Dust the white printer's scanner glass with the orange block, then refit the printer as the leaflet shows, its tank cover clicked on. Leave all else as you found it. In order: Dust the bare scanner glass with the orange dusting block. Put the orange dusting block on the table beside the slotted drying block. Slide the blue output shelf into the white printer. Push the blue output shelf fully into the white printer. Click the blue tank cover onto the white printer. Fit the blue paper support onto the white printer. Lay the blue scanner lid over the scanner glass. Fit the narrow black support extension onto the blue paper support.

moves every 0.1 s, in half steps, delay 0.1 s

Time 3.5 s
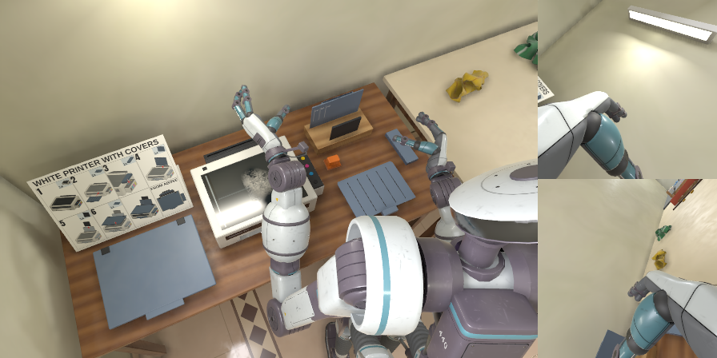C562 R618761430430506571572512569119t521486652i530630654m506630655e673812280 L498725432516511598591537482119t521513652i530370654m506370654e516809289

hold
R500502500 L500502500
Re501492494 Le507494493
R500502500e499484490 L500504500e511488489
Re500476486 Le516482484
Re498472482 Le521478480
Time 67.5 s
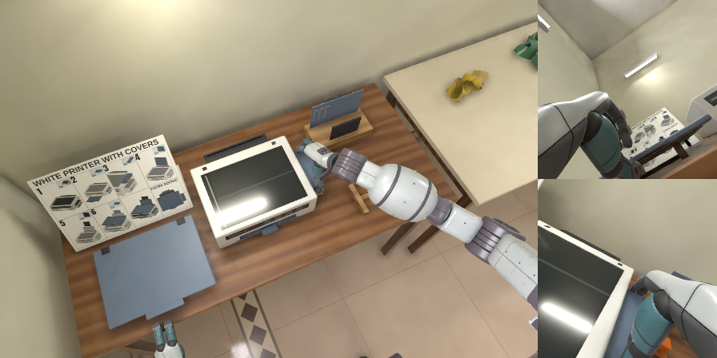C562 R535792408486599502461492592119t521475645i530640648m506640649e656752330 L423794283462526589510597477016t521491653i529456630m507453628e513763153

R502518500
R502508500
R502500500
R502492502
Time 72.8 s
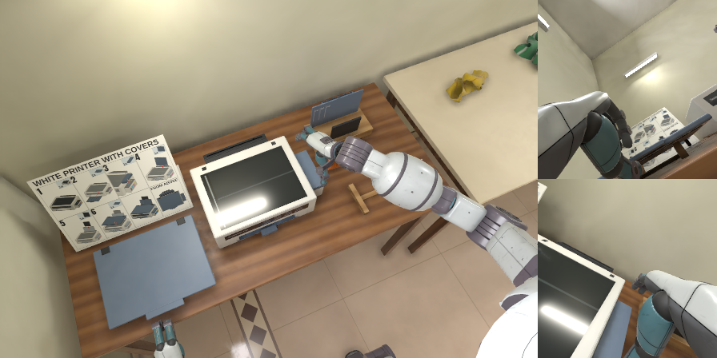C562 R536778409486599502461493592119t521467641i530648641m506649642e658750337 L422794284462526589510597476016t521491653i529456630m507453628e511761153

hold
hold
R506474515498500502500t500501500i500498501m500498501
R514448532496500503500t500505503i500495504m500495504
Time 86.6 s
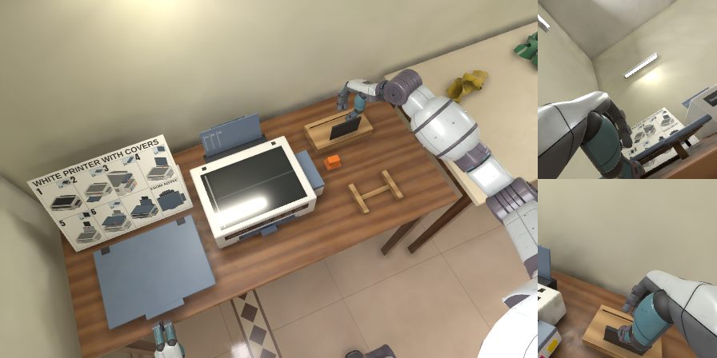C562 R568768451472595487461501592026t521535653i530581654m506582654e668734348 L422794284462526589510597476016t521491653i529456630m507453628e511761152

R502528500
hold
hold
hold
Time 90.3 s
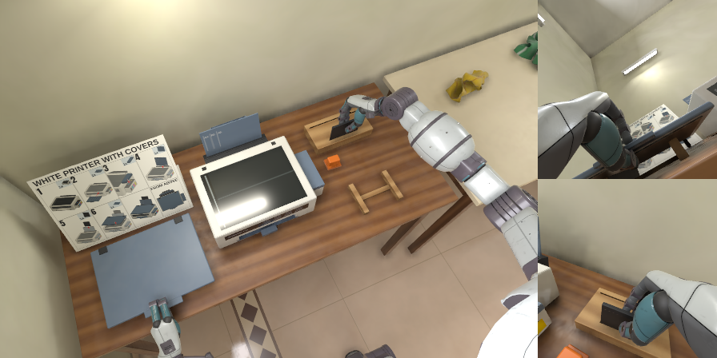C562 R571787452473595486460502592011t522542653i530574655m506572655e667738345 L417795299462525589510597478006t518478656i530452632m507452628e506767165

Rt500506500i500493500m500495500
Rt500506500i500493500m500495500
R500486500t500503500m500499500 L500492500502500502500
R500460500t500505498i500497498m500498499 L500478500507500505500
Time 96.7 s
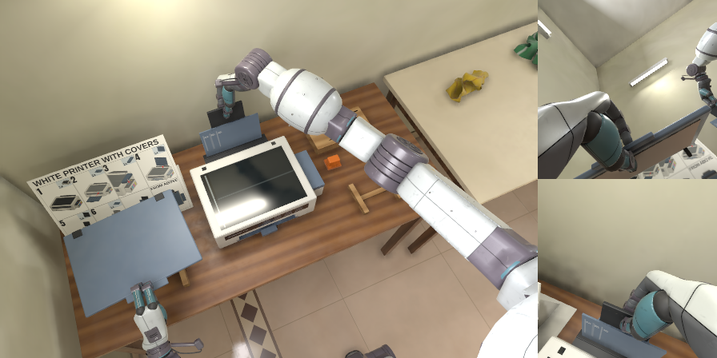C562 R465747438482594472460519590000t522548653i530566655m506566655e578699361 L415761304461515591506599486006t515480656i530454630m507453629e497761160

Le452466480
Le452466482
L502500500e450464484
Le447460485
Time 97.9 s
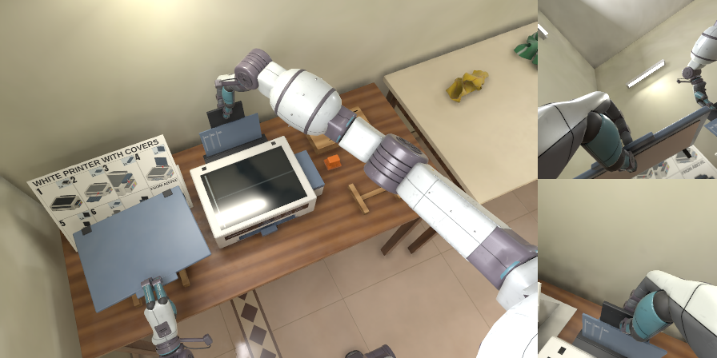C562 R465747438482594472460519590001t522546653i530568655m506567655e578699361 L423761309462516591506599486006t514480656i530454630m507453629e473742152

Ri500501500m500502500 L589486549e534534516
R500500500t500496500i500505500m500505500 L589492547500504500500
Rt500491500i500509500m500510500 L587496545500506500500
R500486502t500489500i500511500m500511500 L583494548
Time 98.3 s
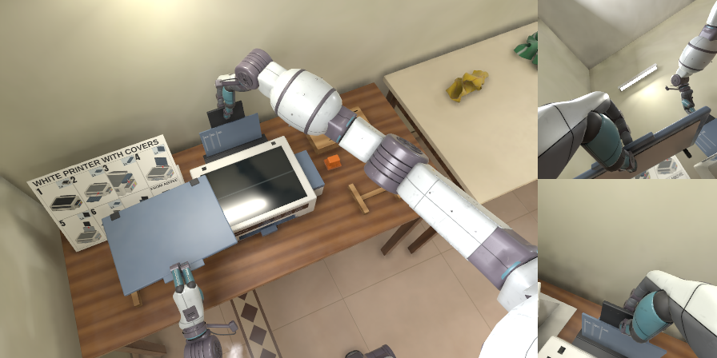C562 R465747438482594472460519590006t522544653i530571655m506571655e578699361 L441760319464517592507599484006t514480656i530454630m507453629e481750156

R497460508t500493500 L578494550502504500500
R503440508 L576496550500504500500
R518428500502498500500e532486522 L575496549
R542438487506496503500e571518531 L571500549502504500500e532534536
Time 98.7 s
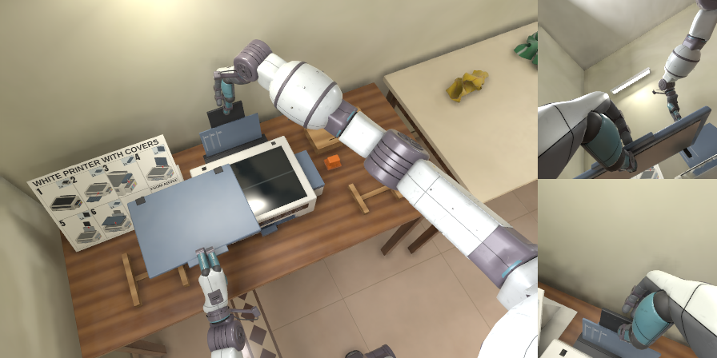C562 R465738440482594472460519590024t522536653i530580655m506580655e577695362 L458759329467518593507598483006t514480656i530454630m507453629e490759162

R568462468509492505500e607554529 L567500549e529532540
R586482454511488505500e628570522 L560496550e529530540
R595492445511488505500e633570514 L558500550e535530543
R598496442511488505500e632562506 L558502550500502500500e537530545
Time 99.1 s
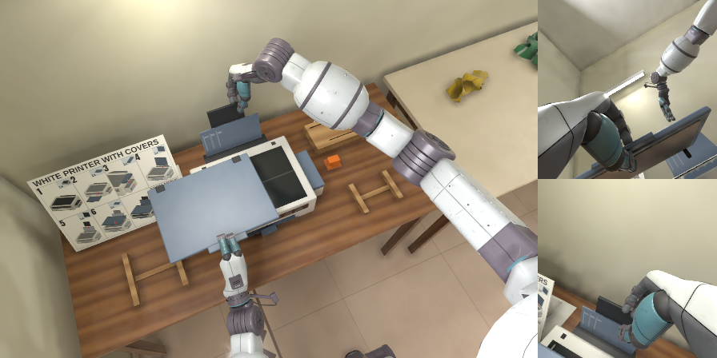C562 R479731433481596479454510588024t522535653i530580655m506580655e597704367 L471759339468518593507598484006t514480656i530454630m507453629e498766170

R598498442511486505500 L558500551e537528547
R598504442511486505500 L558502551e536526549
R600512442509486505500 L558504551e536524549
R600516442509488505500 L558502551
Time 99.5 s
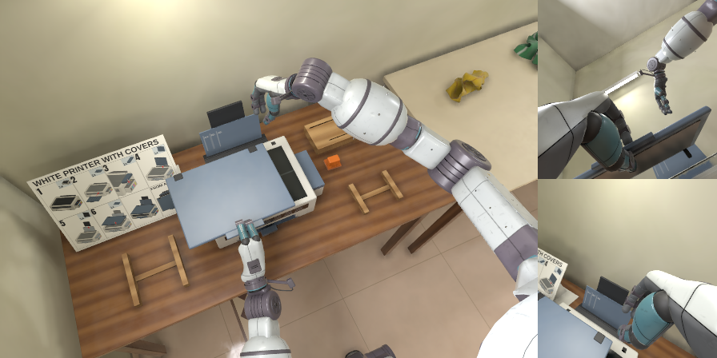C562 R499731421478597487447500585024t522535653i530580655m506580655e624716367 L483760350468518593507598483006t514480656i530454630m507453629e506773180

R598518444509488505500 L556500551502502502500
R596524441511486505500 L556502549
R596526443512486503500 L549502544
R596530441512488503500 L540500535
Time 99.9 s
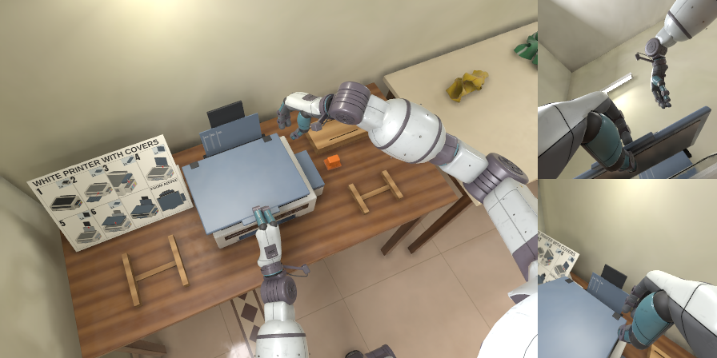C562 R519735410475597494440490579024t522535653i530580655m506580655e650723361 L495761361469518593506598483006t514480656i530454630m507453629e514777190

R596530443509488505500e626504455 L520500517
R589528447509488505500
R572520456508490503500
R548516468506492503500
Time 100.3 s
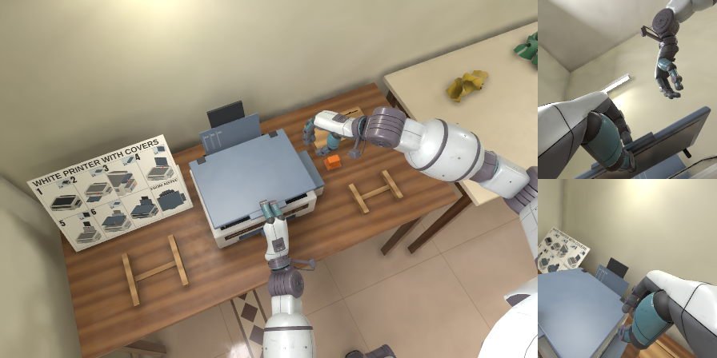C562 R537741399472596500434481573024t522535653i530580655m506580655e675725352 L499761364469518593506598483006t514480656i530454630m507453629e519778195

R524508485
L500500502502500500500
hold
hold
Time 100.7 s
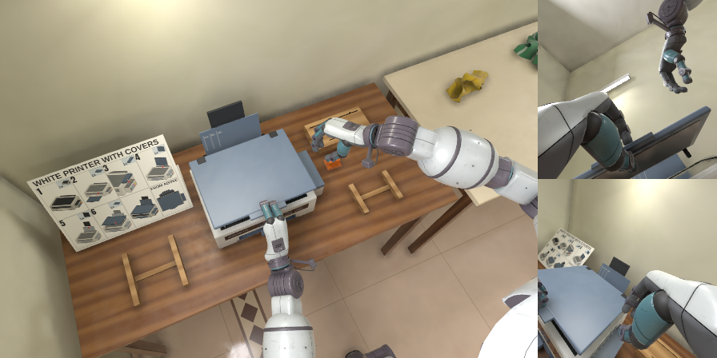C562 R542742396471596501433479571025t522535653i530580655m506580655e684724348 L499761364469519593507598483006t514480656i530454630m507453629e518778195

L498508500502500500500
L496518501502502498500
L496522501
L498518502
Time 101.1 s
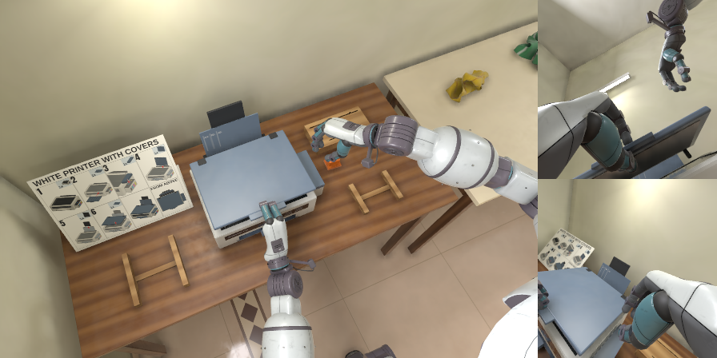C562 R542742396471596500433480571025t522535653i530580655m506580655e684724348 L498763364470519594508598483006t514480656i530454630m507453629e517778195

L500516500
L500516500500500500500
L500516500498500500500
L500516502496500498500
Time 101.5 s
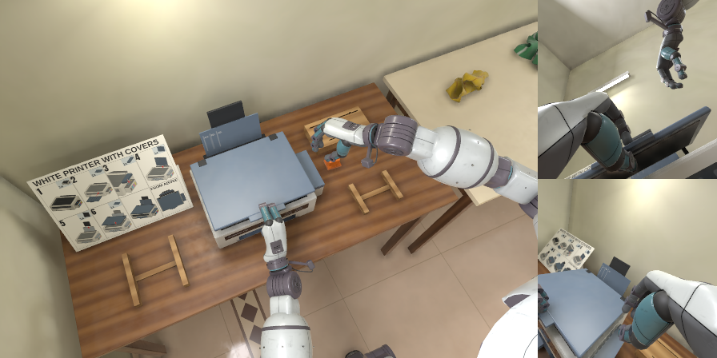C562 R542742396471596500433480571025t522535653i530580655m506580655e684724348 L498767365470520594508598482006t514480656i530454630m507453629e516778195

hold
hold
L500500500500500502500
R500500500
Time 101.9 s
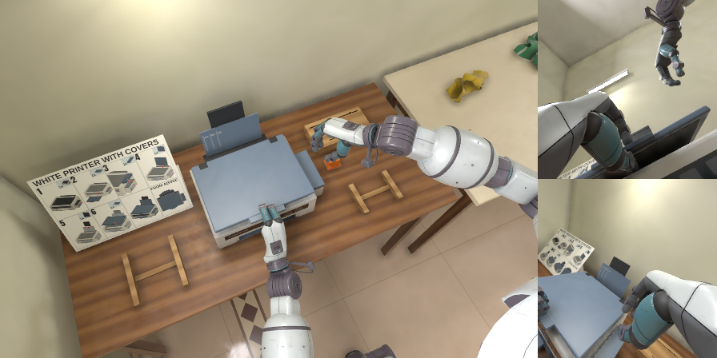C562 R542742396471596500433480571025t522535653i530580655m506580655e684724348 L498769365471522593509598480006t514480656i530455630m507453629e517778195

hold
L500494502t505465495i499502501m500500499
L500496502500500500500t502483499i500501500
L500496500t499500500i500501500m500501500
L500494500t500501500i500500499m500501500
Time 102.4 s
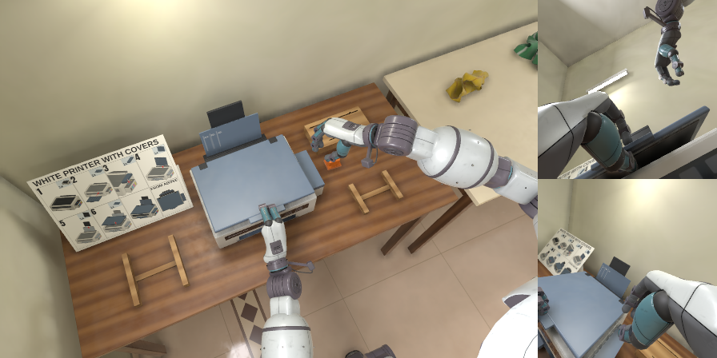C562 R542742396471596500433480571025t522535653i530580655m506580655e684724348 L498769365471523593509597479007t514480656i530454631m507453629e517778195

Lt500501499m500499500
Li500498500
L502498498t501496500i500494505m500495505
Lt505491499i500480514m499482516
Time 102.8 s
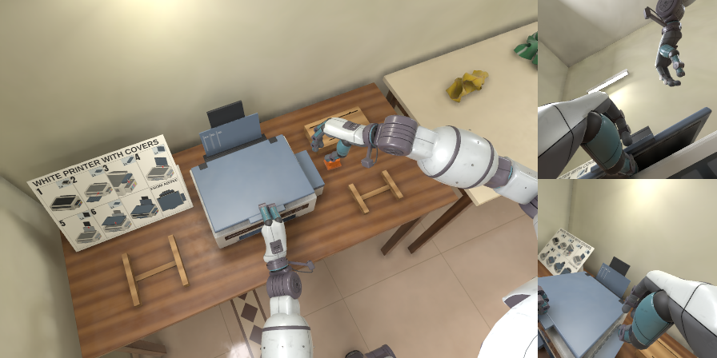C562 R542742396471596500433480571025t522535653i530580655m506580655e684724348 L498769365471522593509598480012t514485655i530454630m507452629e517778195

Lt507488498i500467520m499478518
L505498491t509487497i500468515m499476514
L508496481t508490497i500470509m499474510
L511496475t506494497i500474505m500474507
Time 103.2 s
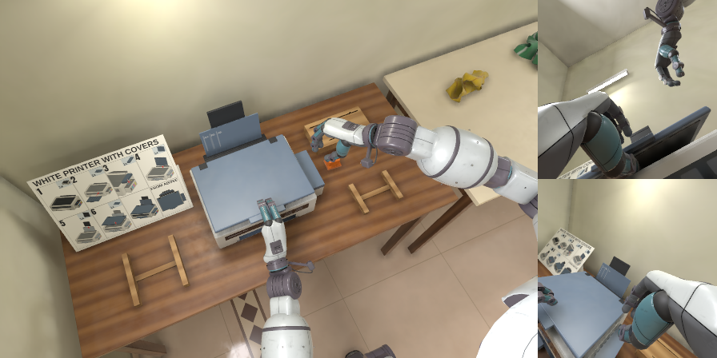C562 R542742396471596500433480571025t522535653i530580655m506580655e684724348 L498769364471522593509597480035t519482654i530423649m506430647e517778194

L511498475t504495498m500481505e503496476
L511502475m500490502e501496476
L509508479t501496500e500496480
L508514483t500497500i500501500e500498484
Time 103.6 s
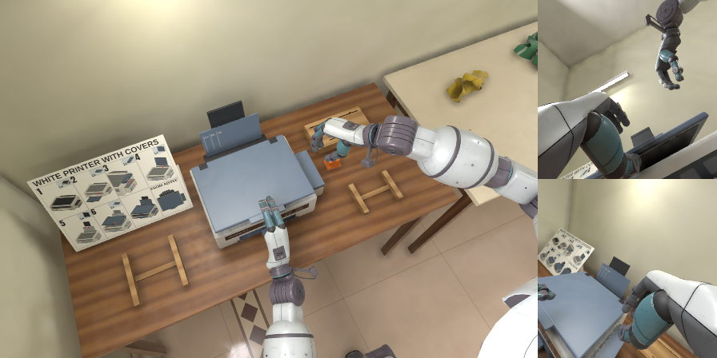C562 R542742396471596500433480571025t522535653i530580655m506580655e684724348 L500769359471522593509598480058t525480652i530398654m506405654e518777190

L506514485t499497501m500499500e497498488
L509514475t498498501i500502500e501496478
L515506462i500502500e506490465
L523492442t498499500i500503500e513486445
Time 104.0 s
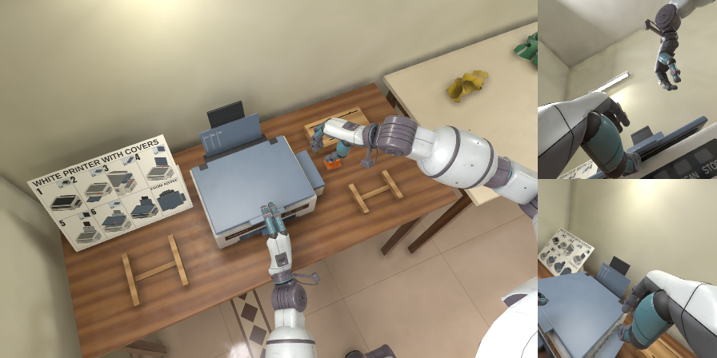C562 R542742396471596500433480571025t522535653i530580655m506580655e684724348 L502772356471522593509597480057t524479653i530399654m506403654e518777186

L527476429t498502500i500503500e517480430
L520462422t499503500i500503500e516476421
L507444426e511472425
L498448435e506472434
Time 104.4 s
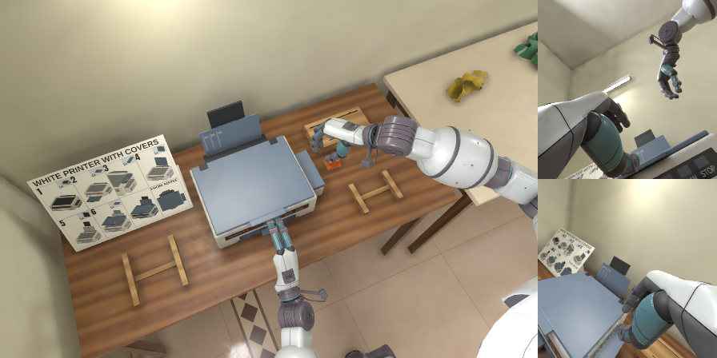C562 R542742396471596500433480571025t522535653i530580655m506580655e684724348 L506767342471522593509597479056t522479653i529402654m506403654e521773172

L494452447e503476446
L496468465e500484466
L498486486e500494486
Le498500500
